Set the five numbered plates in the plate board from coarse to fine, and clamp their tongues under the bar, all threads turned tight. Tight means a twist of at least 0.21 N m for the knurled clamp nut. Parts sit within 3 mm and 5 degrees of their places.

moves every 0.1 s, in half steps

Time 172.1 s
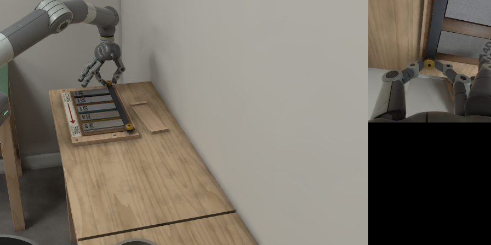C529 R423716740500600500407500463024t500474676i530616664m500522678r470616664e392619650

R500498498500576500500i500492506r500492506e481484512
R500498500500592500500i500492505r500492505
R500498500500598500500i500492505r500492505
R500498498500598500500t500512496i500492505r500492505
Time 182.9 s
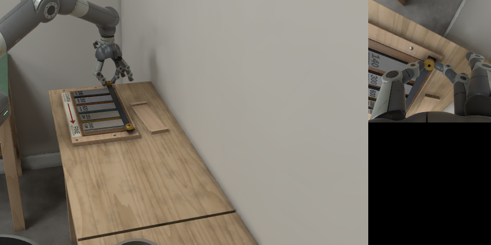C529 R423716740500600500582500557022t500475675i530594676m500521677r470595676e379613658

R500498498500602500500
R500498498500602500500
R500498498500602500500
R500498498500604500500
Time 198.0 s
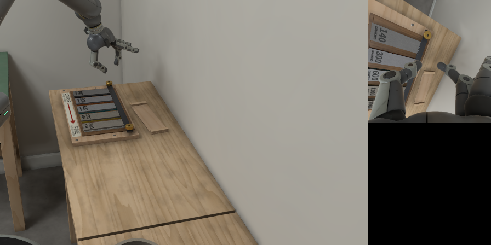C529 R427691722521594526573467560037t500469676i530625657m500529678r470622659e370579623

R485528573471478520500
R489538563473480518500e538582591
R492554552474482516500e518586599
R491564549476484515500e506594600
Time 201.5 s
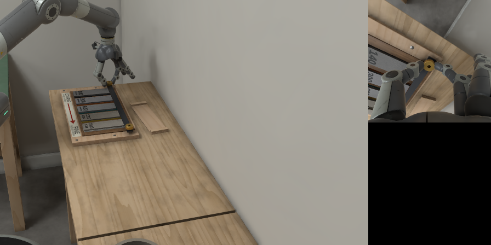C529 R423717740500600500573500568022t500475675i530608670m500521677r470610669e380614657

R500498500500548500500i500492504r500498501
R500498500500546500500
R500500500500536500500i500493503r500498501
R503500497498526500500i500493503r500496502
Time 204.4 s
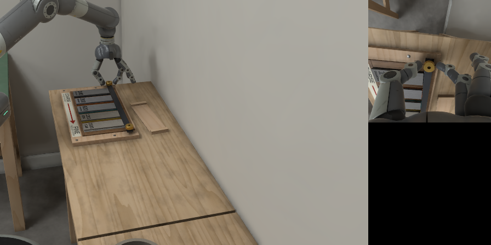C529 R423717741500600501593500537034t500470676i530606670m500527678r470606670e378614659

Ri500513491r500515489
Ri500511492r500513490
Rr500509494
Ri500506496r500505496
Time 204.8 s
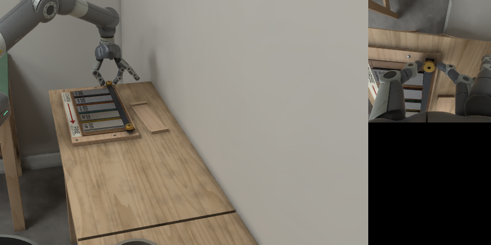C529 R423717741500600501593500537035t500470676i530623659m500528678r470622659e378614659

Rr500502498
R501500494498492500500i500501499
R505500489498482500500
R507498489498476500500
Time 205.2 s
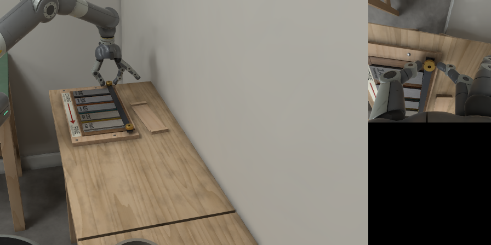C529 R423717740500600500591500541035t500470676i530623658m500528678r470624657e378613658

R504498493498476500500i500502498
R501500496500484500500
hold
hold
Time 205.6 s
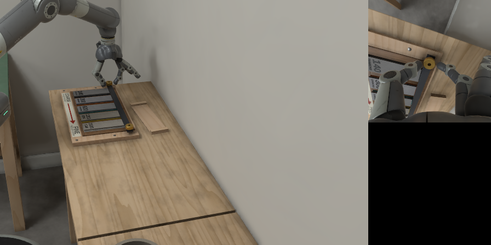C529 R424717739500600500584500554035t500470676i530623659m500528678r470624657e379613658

hold
hold
hold
R497500503500498500500
R496500507
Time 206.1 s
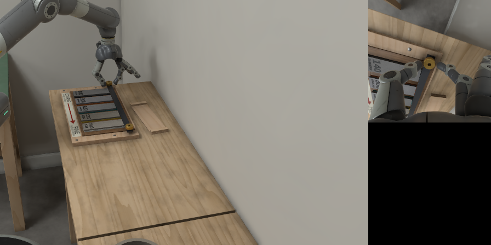C529 R424717739500600500584500554035t500470676i530623659m500528678r470624657e379613658

hold
hold
hold
hold
hold
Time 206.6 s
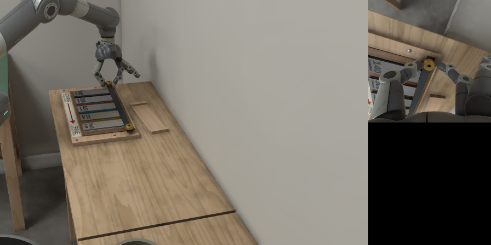C529 R423717740500600499584500555035t500470676i530623659m500528678r470624657e379614658

Rt500504500i500502498m500495500
hold
Rt500504500m500495500
Rt500499500m500495500
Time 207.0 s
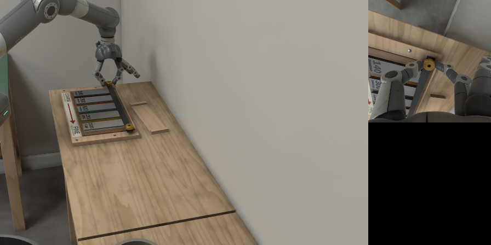C529 R423717740500600500584500555028t500472676i530622659m500524678r470624657e379614658

Rm500495500
Rt500504499m500494498r500500501
Rt500514496i500499500m500481492r500496504
Rt500523492i500496504m500469485r500493506
R498498500502504500500t500524490i500493506m500465482r500493506
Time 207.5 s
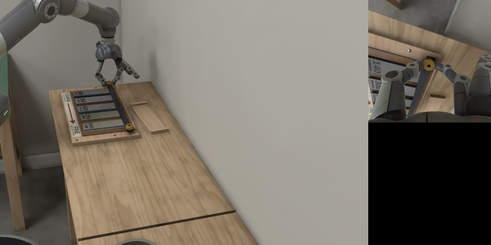C529 R423717740500600499584500555024t500474675i530618663m500521677r470621660e379614658

R500498500502510500500t500524490i500493505r500492506
R500498500500514500500i500493505m500465483r500492506
R500498502500516500500i500493505r500492506
R500498502500516500500i500493505r500492505
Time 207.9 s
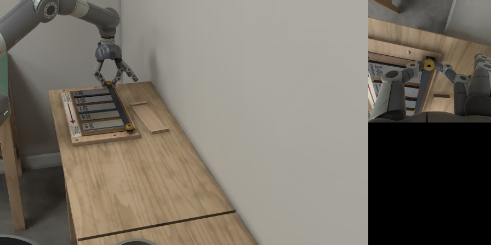C529 R423717739500600500589500545023t500474675i530610669m500521677r470611668e379613658

R500498502500516500500r500492505
R500498502500514500500i500498501r500492505
R500498502500510500500i500501499r500492505
R500498502500508500500
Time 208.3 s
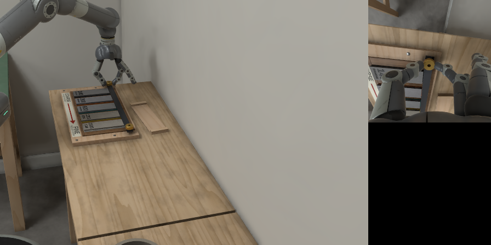C529 R423717739500600500593500538022t500474675i530607671m500520677r470601674e378613659

R499498504500506500500i500498501
R499498504500506500500
R499498504500506500500i500496502
R499498504502506500500i500496502
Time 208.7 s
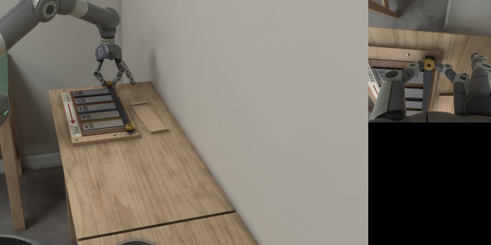C529 R423717739500600499594500534022t500474675i530604672m500520677r470599675e378613659

R499498504502506500500
R499498504500506500500i500496502
R499498504500506500500
R499498504500506500500
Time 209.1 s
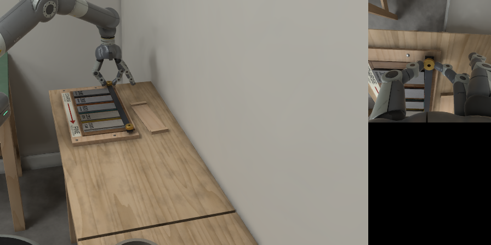C529 R423717739500600500595500530022t500474675i530600674m500520677r470599675e378613659

R499498504500506500500i500497501
R499498504500510500500
R499498504502514500500
R500498502502516500500i500497501
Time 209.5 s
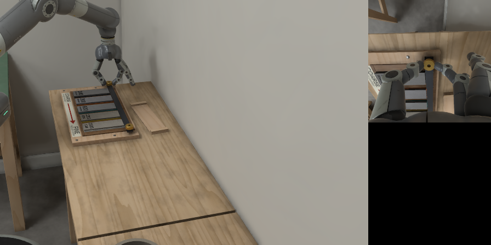C529 R423717739500600500597500523022t500475675i530597675m500520677r470599675e377613659

R500498502500516500500
R500498502500512500500
R500498500500508500500
R500498500
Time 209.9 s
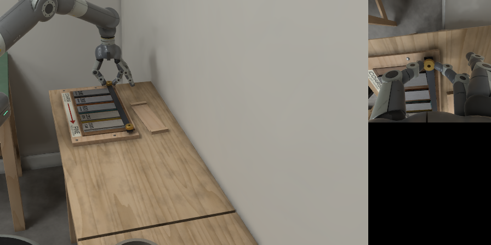C529 R423717739500600500599500516022t500475675i530595676m500520677r470599675e377613659

R500500500500498500500
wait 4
Rt500514495m500480492
Rt500501500m500498500
Rt500499500m500501500
Rt500497500m500502500
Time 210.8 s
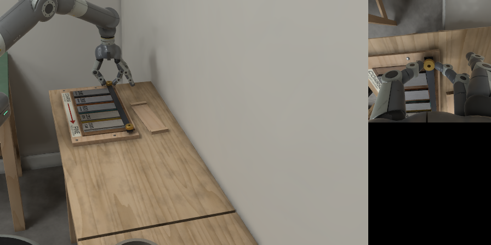C529 R423717740500600500598500518026t500473676i530595676m500522678r470599675e377613659

Rt500497500m500503500
hold
Rt500498500m500502500
Rt500499500i500510495m500503500r500508495
Ri500519489m500503500r500514491
Ri500520488m500503500r500519487
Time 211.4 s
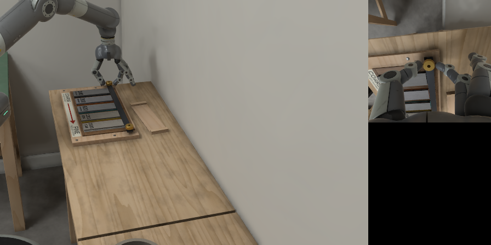C529 R423717740500600500599500517032t500470676i530599674m500526678r470603673e377613659

Ri500519487r500515489
Ri500513491r500512491
Ri500508494m500501500r500507494
Ri500504497r500504496
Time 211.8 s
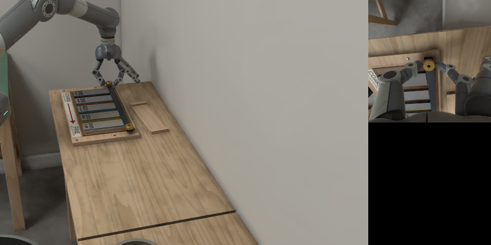C529 R423717740500600500599500517035t500470676i530623658m500528678r470623658e377613659

Ri500501499r500501499
Ri500502498r500505496
Rr500505496
R498498500
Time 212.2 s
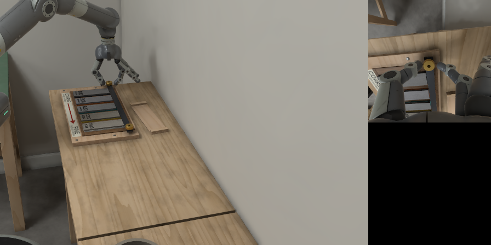C529 R423717740500600500599500517035t500470676i530622659m500528678r470624658e377613659

Ri500503497
hold
hold
Rt500504500i500503497m500495500
hold
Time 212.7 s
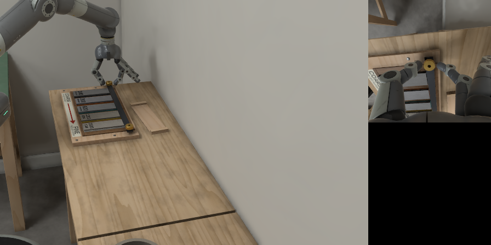C529 R423717740500600500599500517034t500470676i530622660m500528678r470623658e377613659

Rt500504500
Rt500504500i500503497m500495500
Rt500499500
Rt500501500m500499500
Rt500509497i500502498m500487495r500499500
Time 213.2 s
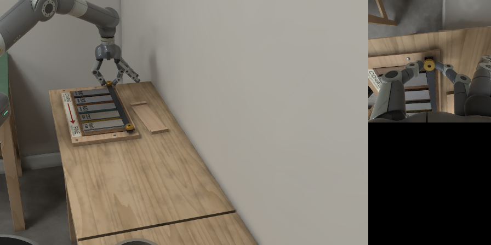C529 R423717740500600500599500517027t500473676i530621660m500523678r470623658e377613659

Rt500519493i500499501m500473488r500496503
Rt500527489i500495504m500462481r500493506
Rt500525489i500493506r500493505
R500498500500506500500t500526489i500492506r500495504
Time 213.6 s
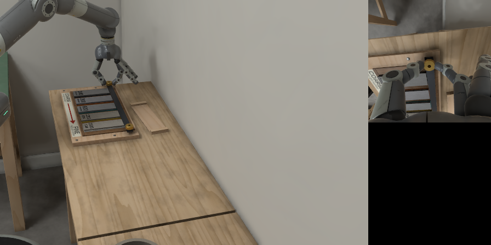C529 R423717740500600500598500517022t500475675i530617663m500521677r470615665e377613659

R500496500500518500500i500493505r500495503
R498494500500526500500i500495503r500494504
R498496500500528500500
R500496500500530500500i500501499r500494504
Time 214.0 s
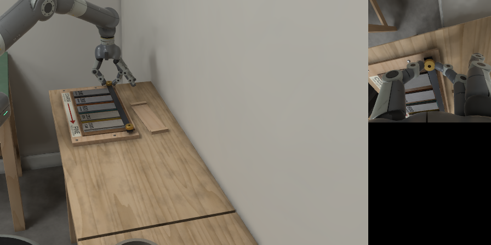C529 R423717740500600500600500501023t500475675i530604673m500522677r470608670e376613660

R500496498500530500500
R499496496500530500500
R499496494500530500500
R499496494500530502500
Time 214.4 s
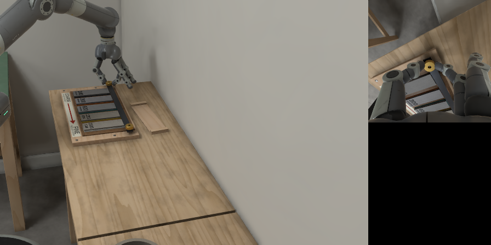C529 R423717740500600500598500482022t500476675i530603673m500522678r470604673e375613661

R499496494500530502500t500524490m500462481r500501499
R499498494500526500500
R499498496r500500499
Rr500498501
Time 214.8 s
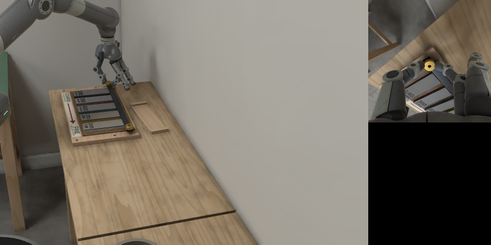C529 R423717740500600500593500464022t500476675i530603673m500522678r470604672e374612661

Rr500496502
Rr500495503
hold
hold
Rt500514495i500503498m500478491r500499500
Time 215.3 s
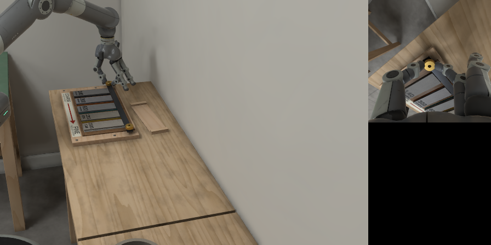C529 R423717740500600500593500464022t500476675i530603673m500522678r470598675e374612661

Rt500501500i500501500m500498500r500502499
Rt500499500m500501500
Rt500498500m500502500
Rt500497499m500503499
Rt500497500i500498501m500503500
